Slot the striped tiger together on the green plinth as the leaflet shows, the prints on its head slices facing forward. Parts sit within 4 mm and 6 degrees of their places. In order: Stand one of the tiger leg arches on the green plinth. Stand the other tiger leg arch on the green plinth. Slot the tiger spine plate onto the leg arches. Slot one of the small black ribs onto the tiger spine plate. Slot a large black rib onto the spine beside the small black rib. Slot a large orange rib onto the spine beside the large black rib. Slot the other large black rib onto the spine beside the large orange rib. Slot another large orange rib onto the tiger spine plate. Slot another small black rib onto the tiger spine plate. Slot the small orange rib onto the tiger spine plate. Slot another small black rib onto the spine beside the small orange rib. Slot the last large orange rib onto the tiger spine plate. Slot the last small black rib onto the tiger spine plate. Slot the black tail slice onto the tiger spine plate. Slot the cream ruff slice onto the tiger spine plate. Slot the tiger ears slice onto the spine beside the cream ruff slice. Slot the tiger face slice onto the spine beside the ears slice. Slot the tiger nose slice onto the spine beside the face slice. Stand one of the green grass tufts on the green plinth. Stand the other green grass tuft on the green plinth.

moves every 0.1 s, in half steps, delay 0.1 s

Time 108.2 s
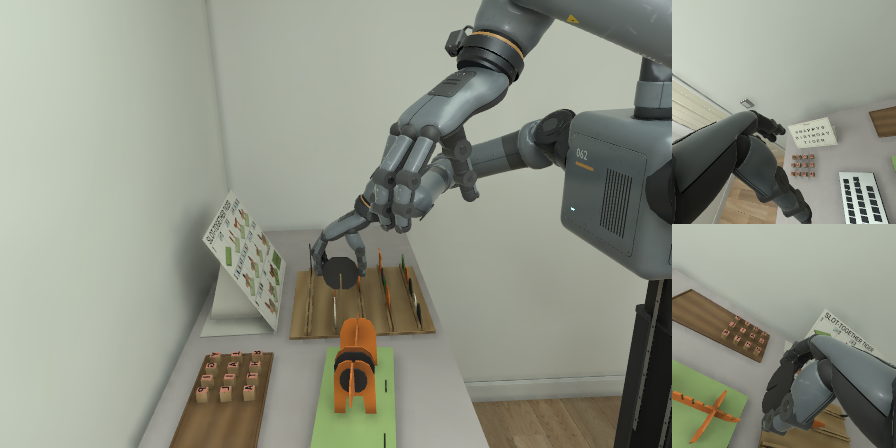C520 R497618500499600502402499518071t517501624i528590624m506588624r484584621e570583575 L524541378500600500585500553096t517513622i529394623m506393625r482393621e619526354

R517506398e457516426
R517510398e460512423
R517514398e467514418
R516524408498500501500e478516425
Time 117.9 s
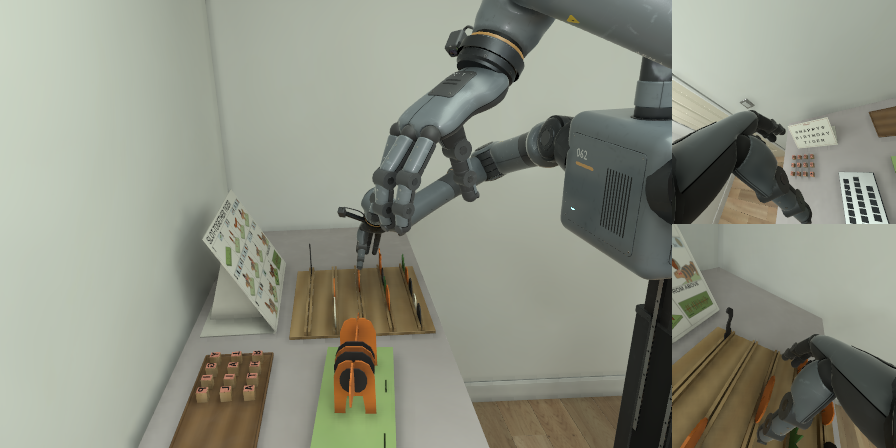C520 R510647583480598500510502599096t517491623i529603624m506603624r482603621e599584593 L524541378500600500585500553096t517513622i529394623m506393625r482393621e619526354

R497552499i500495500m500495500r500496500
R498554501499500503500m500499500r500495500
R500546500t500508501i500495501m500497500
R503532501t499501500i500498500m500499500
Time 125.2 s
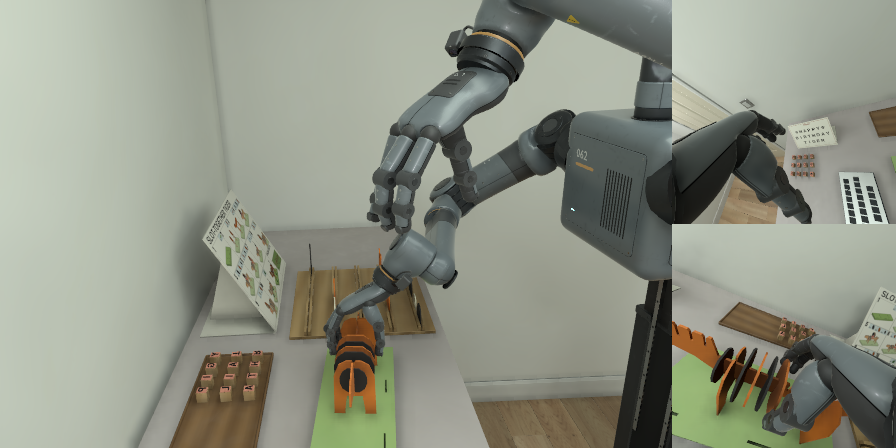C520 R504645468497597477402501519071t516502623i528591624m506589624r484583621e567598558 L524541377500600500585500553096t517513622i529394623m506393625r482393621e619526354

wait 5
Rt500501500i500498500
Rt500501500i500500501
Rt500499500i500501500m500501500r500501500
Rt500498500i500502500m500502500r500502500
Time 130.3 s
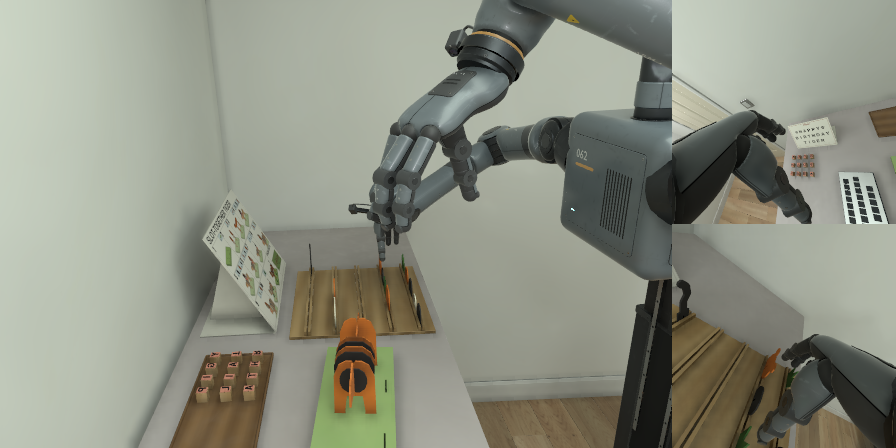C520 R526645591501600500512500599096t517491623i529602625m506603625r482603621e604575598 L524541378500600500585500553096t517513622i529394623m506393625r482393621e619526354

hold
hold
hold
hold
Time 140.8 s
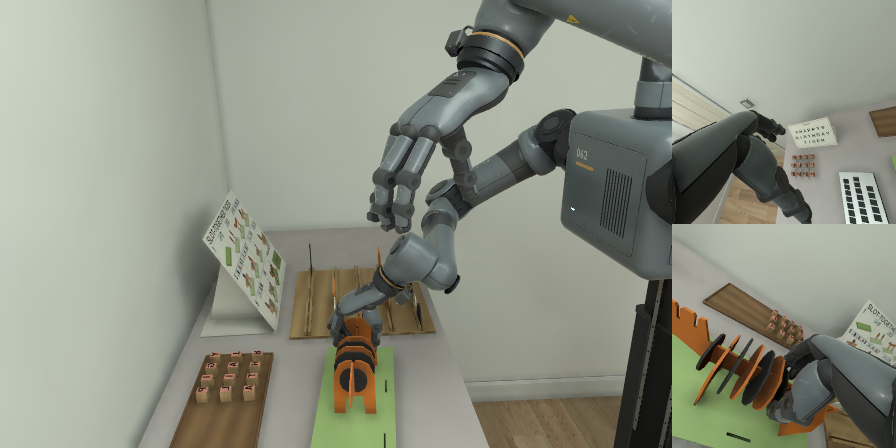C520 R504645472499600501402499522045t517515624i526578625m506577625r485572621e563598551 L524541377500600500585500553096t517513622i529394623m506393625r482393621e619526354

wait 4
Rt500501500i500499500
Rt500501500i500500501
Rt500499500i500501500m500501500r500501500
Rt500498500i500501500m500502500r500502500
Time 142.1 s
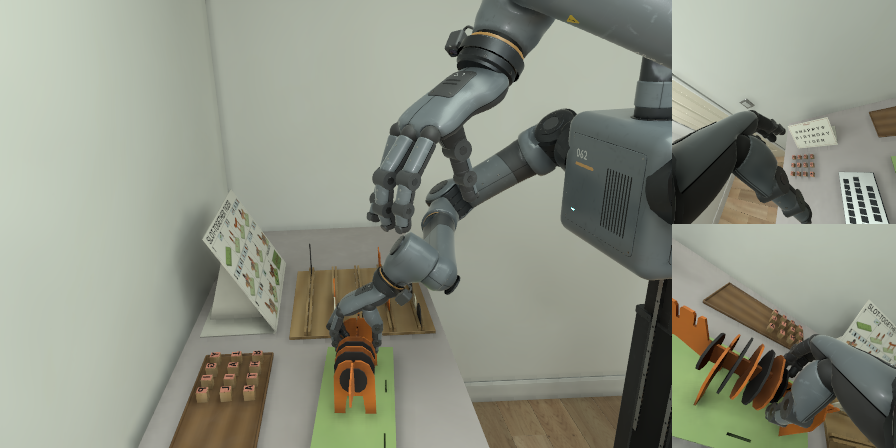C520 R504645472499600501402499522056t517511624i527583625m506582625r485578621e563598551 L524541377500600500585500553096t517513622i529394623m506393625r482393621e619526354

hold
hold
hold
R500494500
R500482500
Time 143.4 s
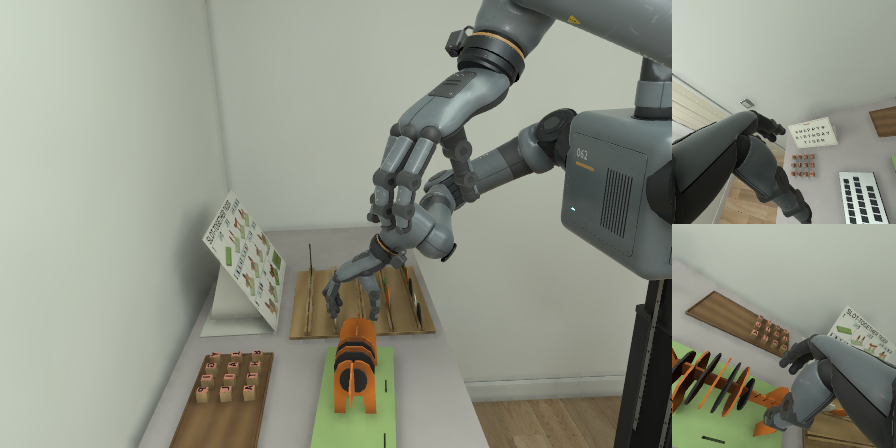C520 R503630481499600500404499527064t517507624i527587625m506587625r484587621e563593558 L524541377500600500585500553096t517513622i529394623m506393625r482393621e619526354

R488500605500534500500
R487504603502536499500
R489504602502534499500e528490541
R494504605502536499500e528486541
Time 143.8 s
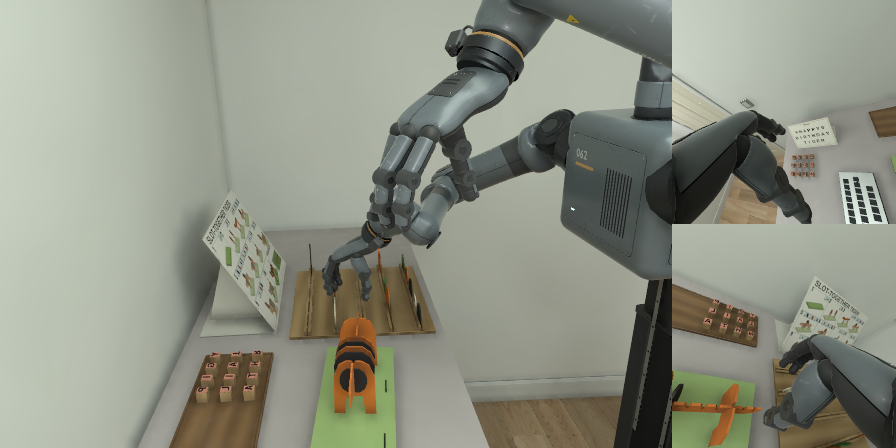C520 R500631504499600500413499550064t517507624i527587625m506587625r484587621e570591569 L524541378500600500585500553096t517513622i529394623m506393625r482393621e619526354

R501504605500536500500
R508506603500534500500
R517504602502534499500
R526504599502534499500e541484541
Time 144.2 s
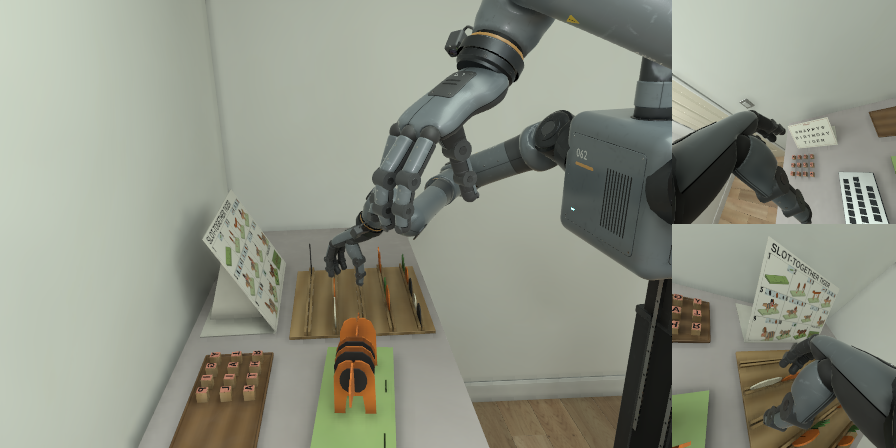C520 R500632527500600500429500571064t517507624i527587625m506587625r484587621e577589579 L524541378500600500585500553096t517513622i529394623m506393625r482393621e619526354

R534506596500536500500
R542504596500536500500
R551504591502534499500
R558506586502534499500
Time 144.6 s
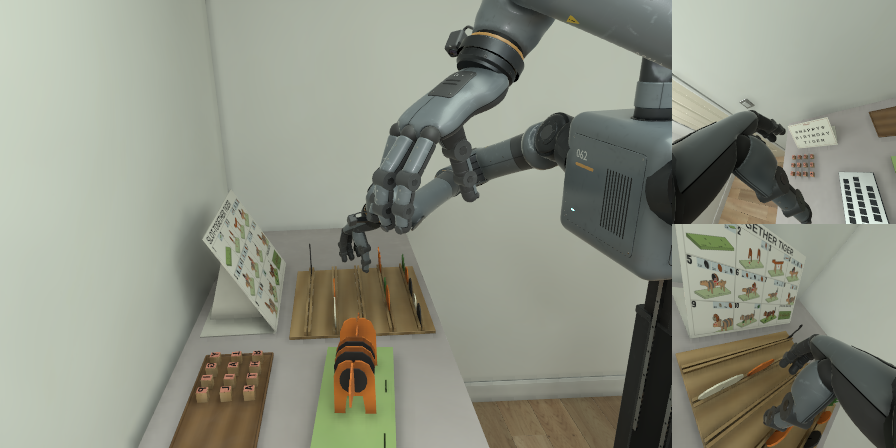C520 R507633548500600500451500587064t517507624i527587625m506587625r484587621e588586588 L524541377500600500585500553096t517513622i529394623m506393625r482393621e619526354

R565506582502536499500e558470536
R569504576500534500500
R570508574500534500500
R572512573501536497500
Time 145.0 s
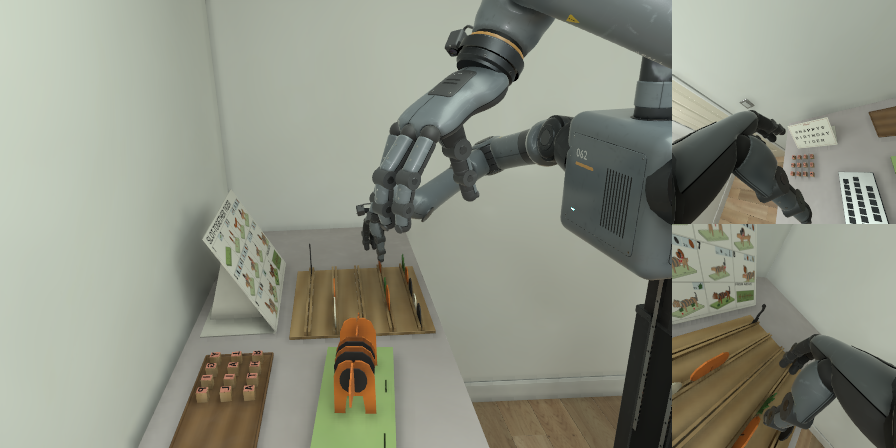C520 R521634566500600500475500597064t517507624i527587625m506587625r484587621e601579596 L524541378500600500585500553096t517513622i529394623m506393625r482393621e619526354

R570520572501536497500
R569528570499534498500
R561542564500530500500
R548556552502522499500
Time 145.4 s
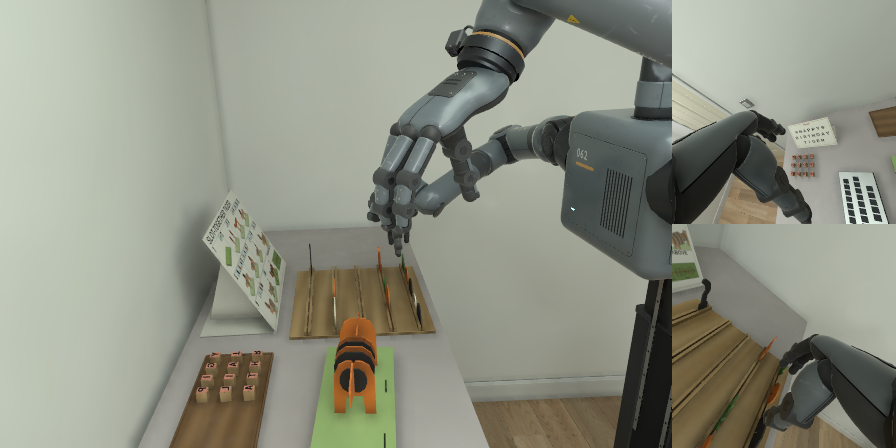C520 R536638582500600500501500600064t517507624i527587625m506587625r484587621e614574600 L524541378500600500585500553096t517513622i529394623m506393625r482393621e619526354

R531558532502512499500
R515546514500506500500e506510498
R506528504
R500510500
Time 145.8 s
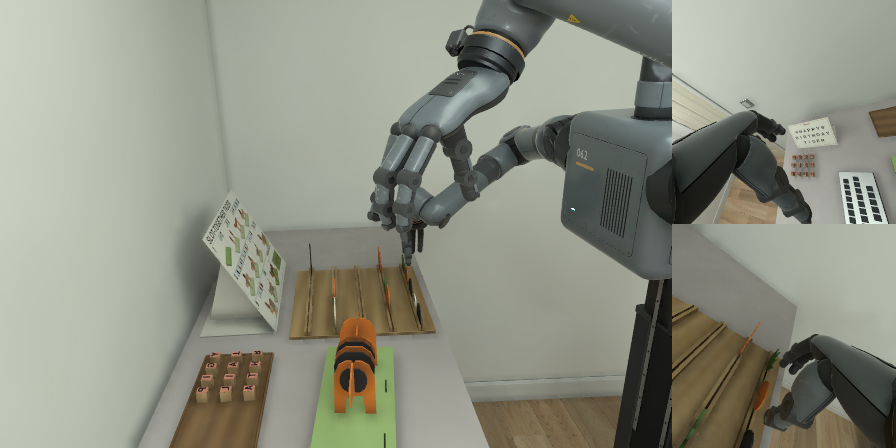C520 R544649590500600500513500599064t517507624i527587625m506587625r484587621e620576600 L524541378500600500585500553096t517513622i529394623m506393625r482393621e619526354

hold
hold
hold
R500500500
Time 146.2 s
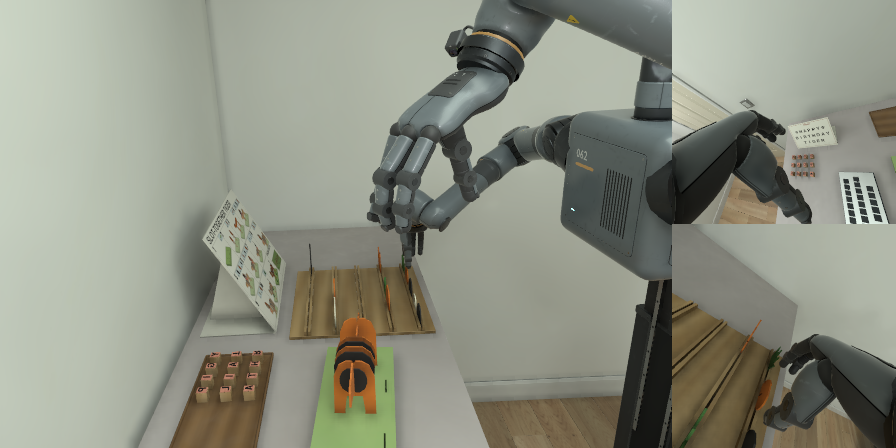C520 R544651590500600500513500599064t517507624i527587625m506587625r484587621e619576600 L524541377500600500585500553096t517513622i529394623m506393625r482393621e619526354

hold
hold
R500518500t500504500i500497500m500495500r500496500
R501538502
R501548502i500497500
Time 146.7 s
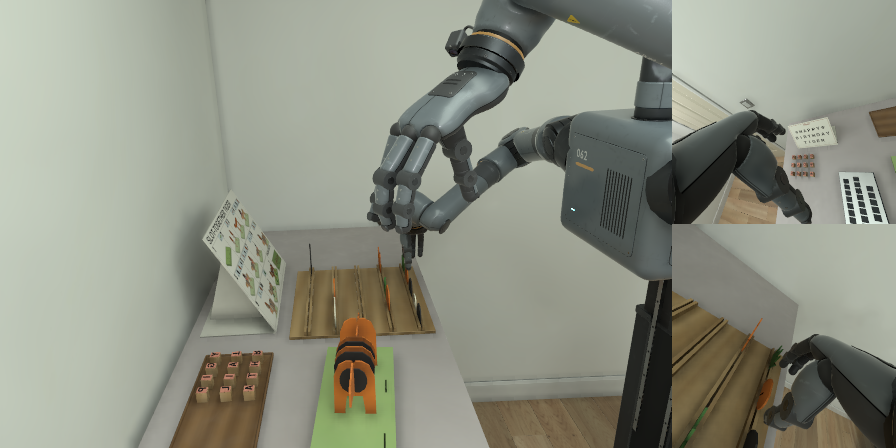C520 R544654590501600500513500599060t517508624i527586625m506585625r484585621e619577600 L524541377500600500585500553096t517513622i529394623m506393625r482393621e619526354

R501550502t500500499i500501500m500499500
R502542499t500505500i500498500m500498500
R502528499t500501500i500499500m500499500
R500514500t500504500
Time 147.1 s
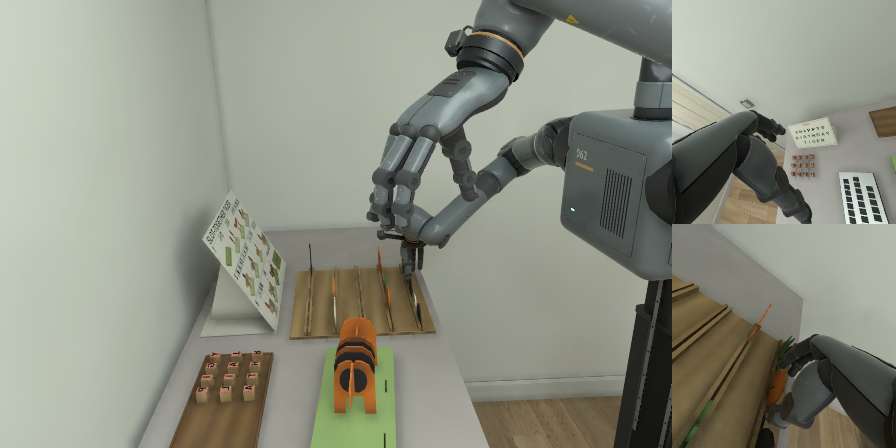C520 R544663590501600500513500599054t517512624i527584625m506582625r484583621e619583598 L524541378500600500585500553096t517513622i529394623m506393625r482393621e619526354

R500504500t500499500i500499500m500501500
hold
hold
hold
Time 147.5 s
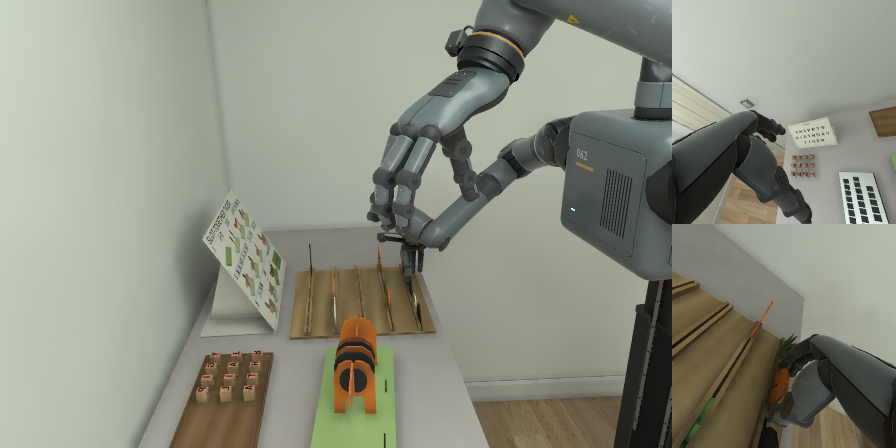C520 R544664590500600500513500599054t517512624i527583625m506582625r484583621e619584598 L524541378500600500585500553096t517513622i529394623m506393625r482393621e619526354

Rt500505500i500496500m500495500r500495500
hold
Ri500495500m500495500r500495500
Rt500504500i500495500m500495500r500495500
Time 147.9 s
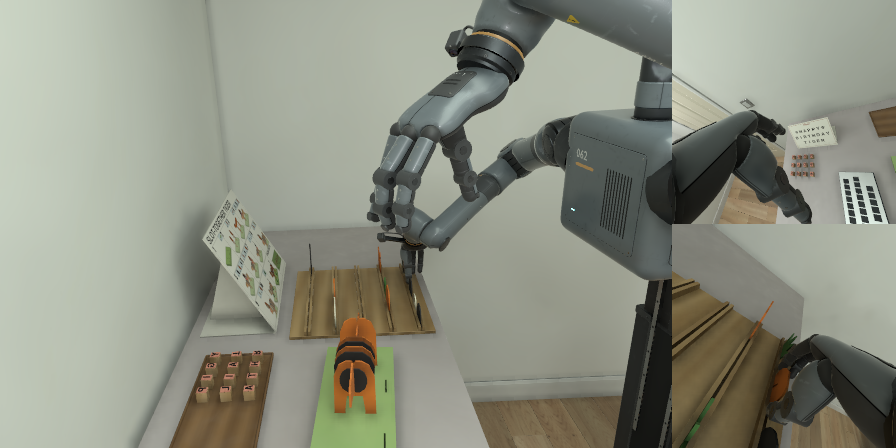C520 R544664590500600500513500599047t517515624i527580625m506578625r485579621e619584598 L524541378500600500585500553096t517513622i529394623m506393625r482393621e619526354

Rt500502500i500498500m500499500r500495500
Rm500501500
hold
Rt500504499i500498499m500499499r500498500
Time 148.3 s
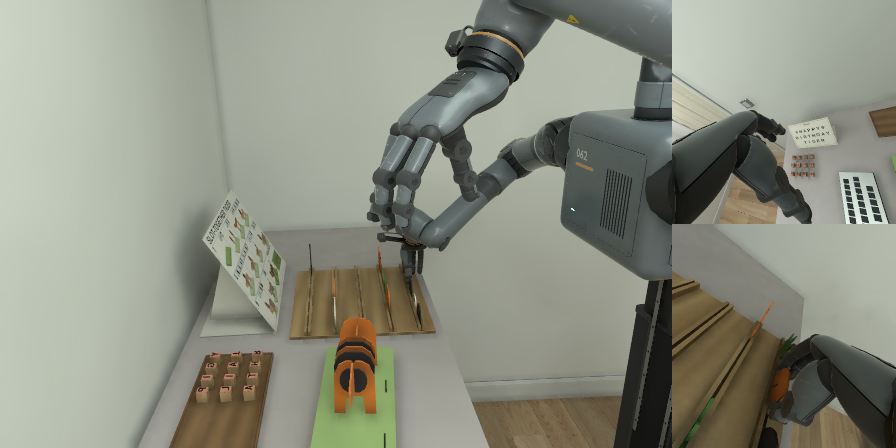C520 R544664590500600500513500599045t517516624i526579625m506576625r485574621e619584598 L524541378500600500585500553096t517513622i529394623m506393625r482393621e619526354

Ri500497499r500498500
hold
hold
hold
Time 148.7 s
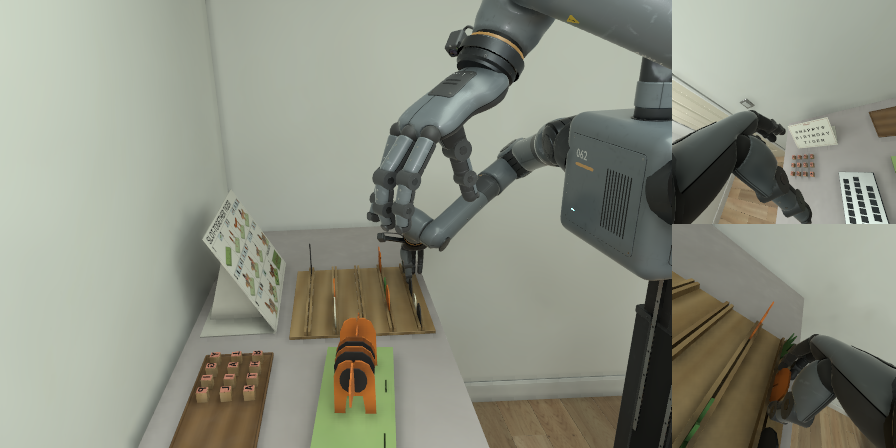C520 R544664590500600500513500599044t516516623i526579625m506575624r485572621e619584598 L524541378500600500585500553096t517513622i529394623m506393625r482393621e619526354

Rt501502500m500502500r500501500
Rr500502500
hold
Rm500502500r500502500
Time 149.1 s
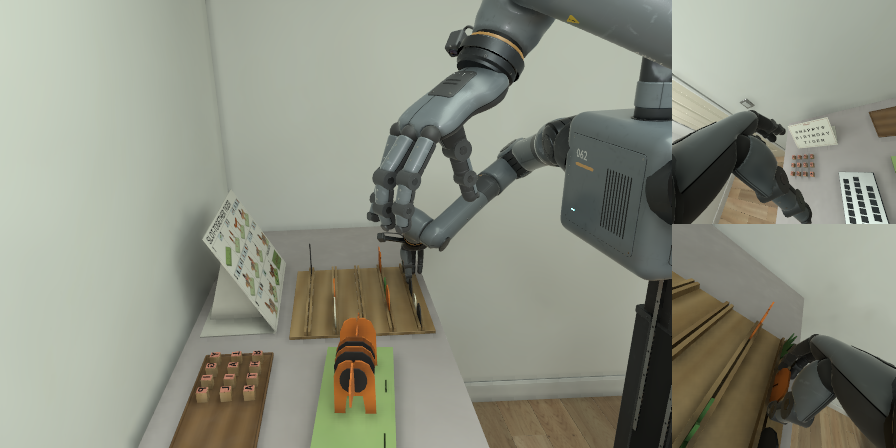C520 R544664590500600500513500599045t517516623i526579625m506577624r485573621e619584598 L524541378500600500585500553096t517513622i529394623m506393625r482393621e619526354

Rt500503500r500502500
Rm500502500r500502500
Rm500502500r500502500
Rr500502500
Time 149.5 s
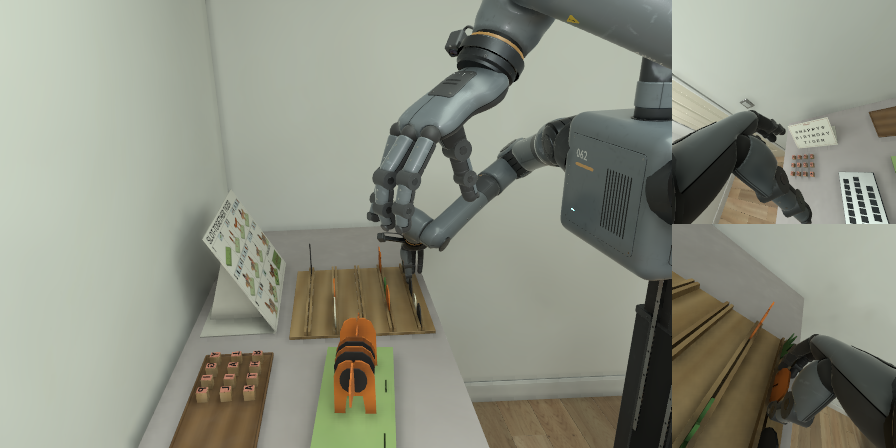C520 R544664590500600500513500599046t517516623i526579625m506579624r485575621e619584598 L524541378500600500585500553096t517513622i529394623m506393625r482393621e619526354

Rm500502500r500502500
hold
hold
R500486500m500512501r499511501
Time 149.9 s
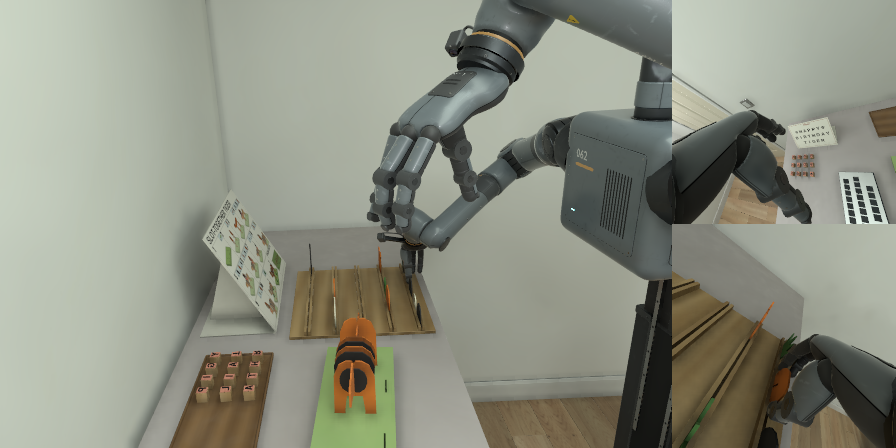C520 R544664590500600500513500599047t516516624i526579625m506581624r485577621e619584598 L524541378500600500585500553096t517513622i529394623m506393625r482393621e619526354

R500470500m500514501r499513500e500480506
R500444500m500514501r499513500e502462512
R499420498m500514499r499514499e504454513
R494406494499494498500m500514499r499514498e502446514
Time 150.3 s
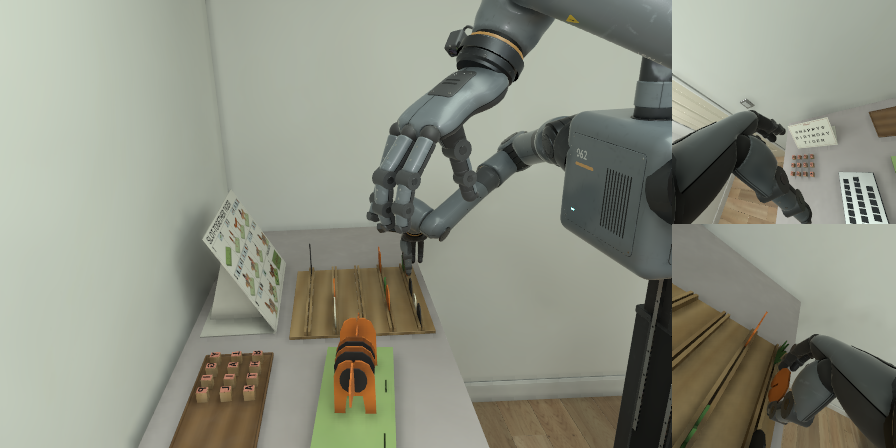C520 R544655590500600500513500599055t516516624i526579625m506596625r483591622e619579599 L524541378500600500585500553096t517513622i529394623m506393625r482393621e619526354

R484400489499486498500m500513498r499513498
R468402479502478499500
R454412469502472499500
R438426459501470497500
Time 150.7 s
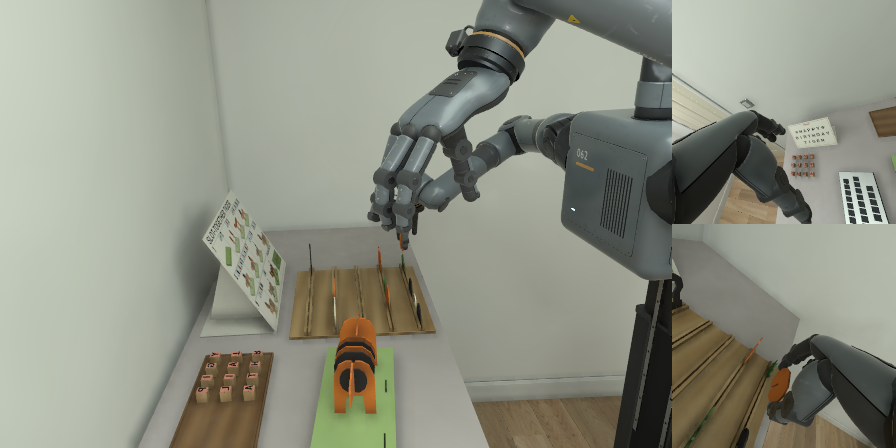C520 R539634587500600501500499600062t516516624i526579625m506611623r482606620e619569601 L524541378500600500585500553096t517513622i529394623m506393625r482393621e619526354

R426442453499470498500
R416460450500470500500
R412476444500470500500
R412486443500470500500
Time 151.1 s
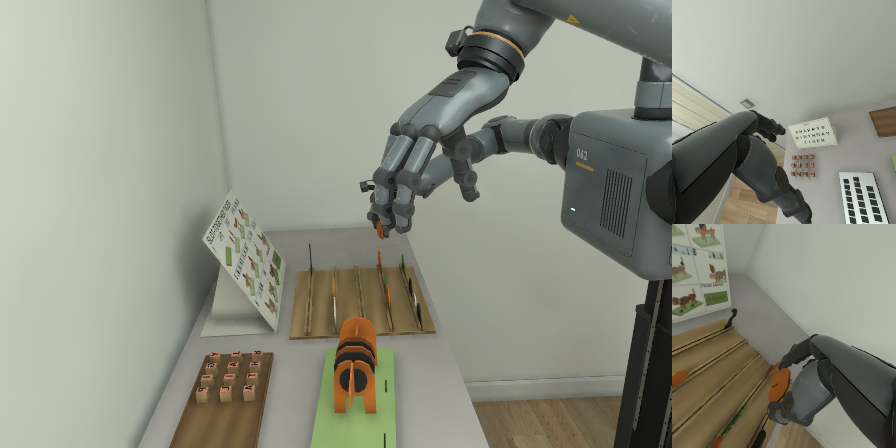C520 R522623576501600502478499597062t516516624i526579625m506611623r482607620e607568600 L524541378500600500585500553096t517513622i529394623m506393625r482393621e619526354

R411494441500468500500
R414500436500468500500
R418502428501468502500
R426502421501470502500e436522458
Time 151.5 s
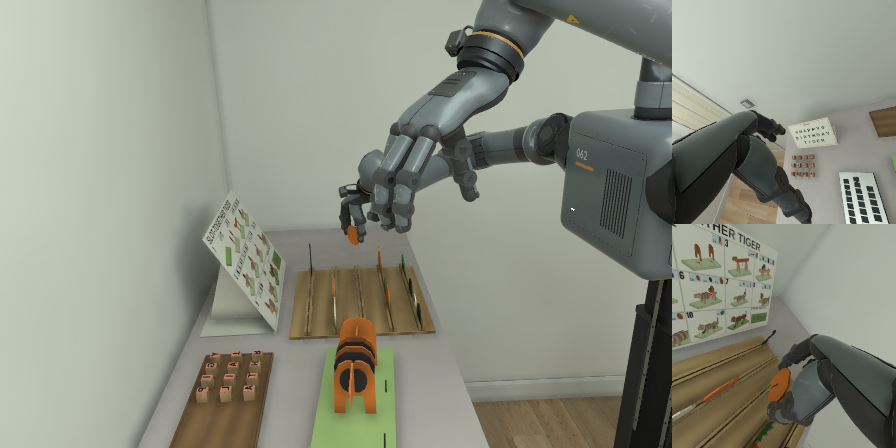C520 R503621563502600502455499589062t516516624i526579625m506611623r482607620e591576593 L524541378500600500585500553096t517513622i529394623m506393625r482393621e619526354

R436502414500470500500
R448502405500468500500
R463502401501468502500
R478502396499470503500
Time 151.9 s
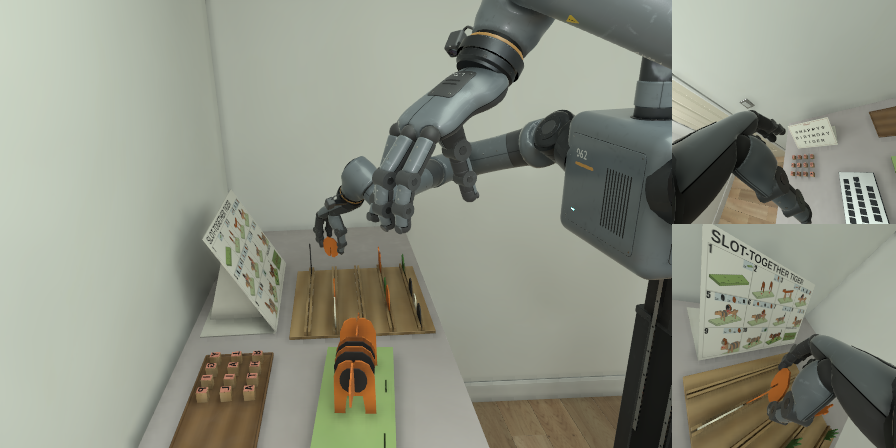C520 R490622543502600504436498576062t516516624i526579625m506611623r482607620e577581583 L524541378500600500585500553096t517513622i529394623m506393625r482393621e619526354

R493502395498470501500e467510464
R508500394500468500500
R518500393500468500500
R527502396499470498500
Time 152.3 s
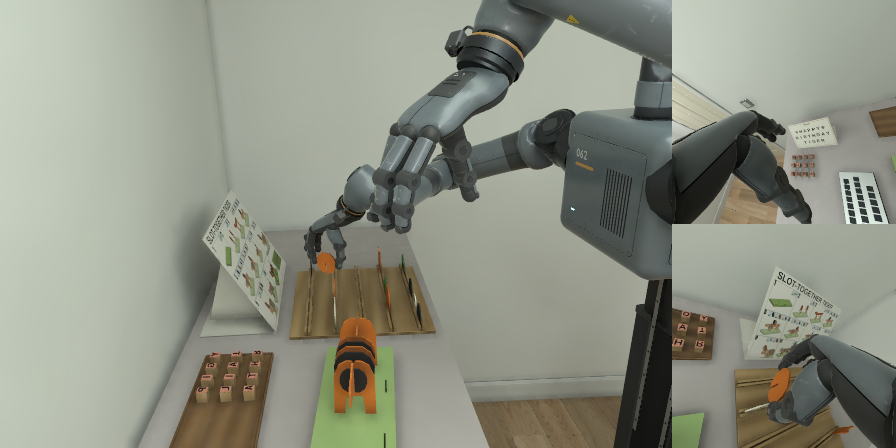C520 R490622520501600505419498559062t516516624i526579625m506611623r482607620e569584574 L524541378500600500585500553096t517513622i529394623m506393625r482393621e619526354

R532502399499470498500e479510467
R536504398500470500500e479508467
R536506398500470500500e479510463
R535512400499470498500e479512456
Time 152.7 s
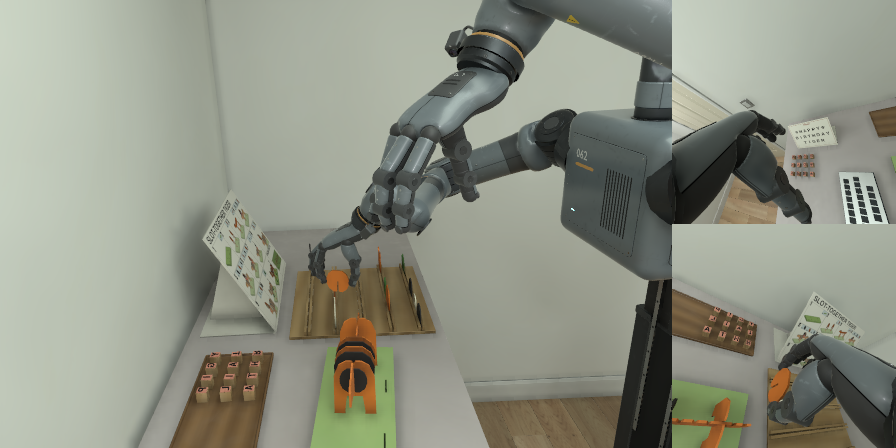C520 R497622498500600505408498539062t516516624i526579625m506611623r482607620e564586566 L524541378500600500585500553096t517513622i529394623m506393625r482393621e619526354

R533518403499472498500e483516453
R530530417500480500500e488518456
R524540438500490500500e492518463
R512538467
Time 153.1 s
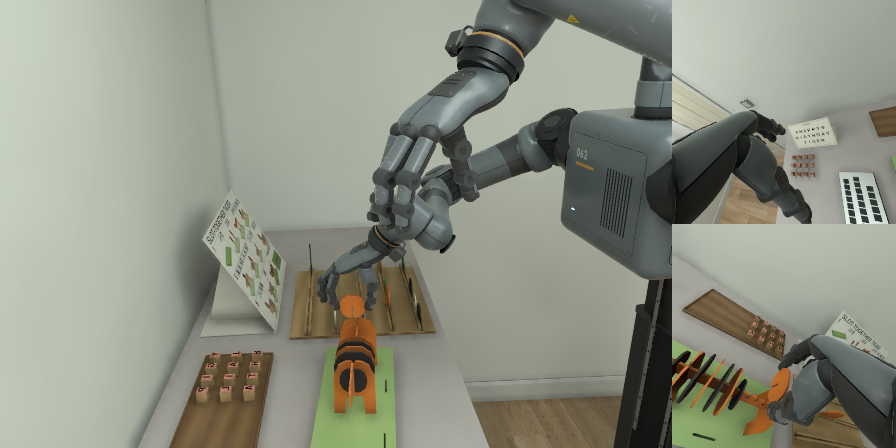C520 R504627478500600506403499523062t516516624i526579625m506611623r482607620e560589557 L524541377500600500585500553096t517513622i529394623m506393625r482393621e619526354

R503528491
R501516502
hold
hold
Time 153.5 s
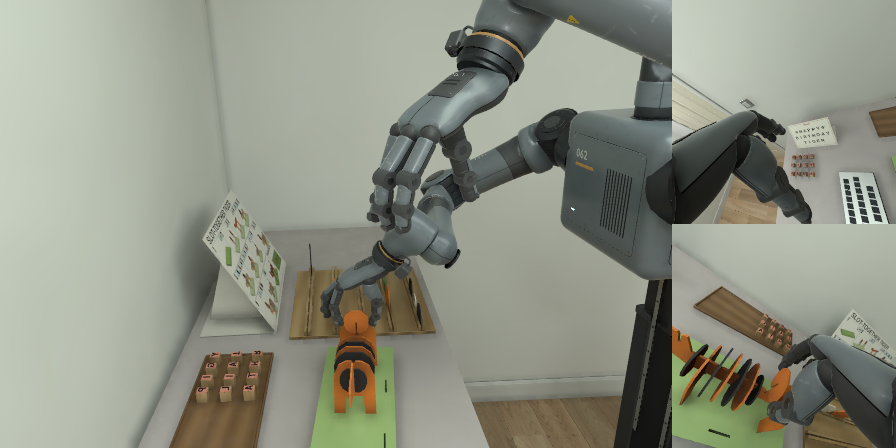C520 R505633475500600505403499522062t516516624i526579625m506611623r482607620e560592553 L524541378500600500585500553096t517513622i529394623m506393625r482393621e619526354

hold
hold
R499498498e514528491
R500498500500498500500e529554480
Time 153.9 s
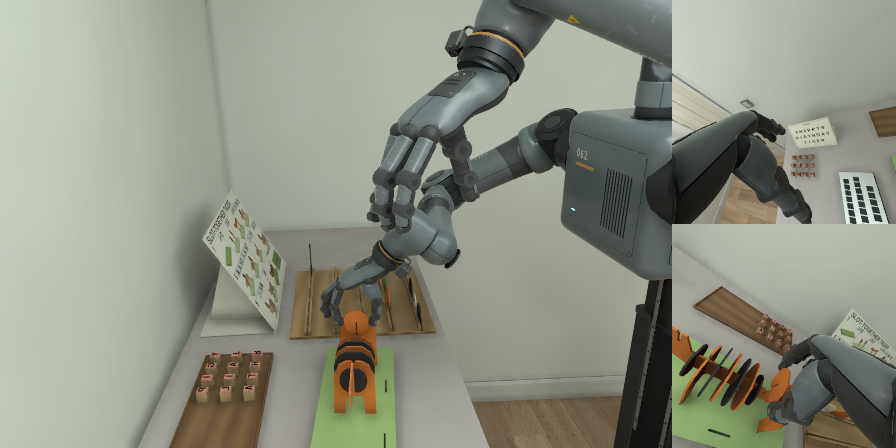C520 R505632476500600505403499522062t516516624i526579625m506611623r482607620e561592554 L524541377500600500585500553096t517513622i529394623m506393625r482393621e619526354

Re536562474
R500500500e538560469
Re535554465
hold
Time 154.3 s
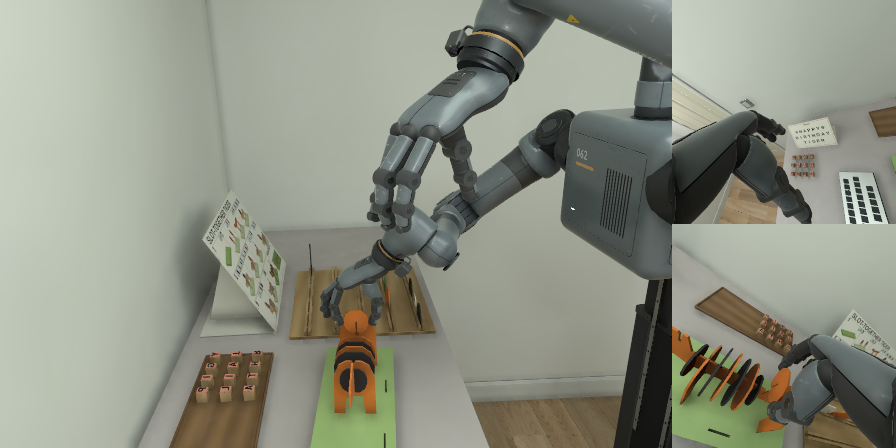C520 R505632475500600505402499521062t516516624i526579625m506611623r482607620e568604548 L524541378500600500585500553096t517513622i529394623m506393625r482393621e619526354

hold
hold
hold
R499506503498504501500
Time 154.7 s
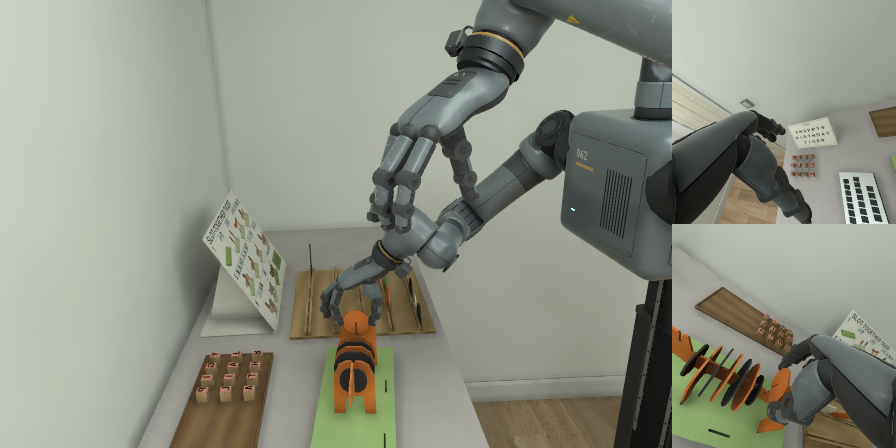C520 R505632475500600505402499522062t516516624i526579625m506611623r482607620e570608546 L524541377500600500585500553096t517513622i529394623m506393625r482393621e619526354

R499512504496504501500
R501516504
R501518502
R500522500500502500500
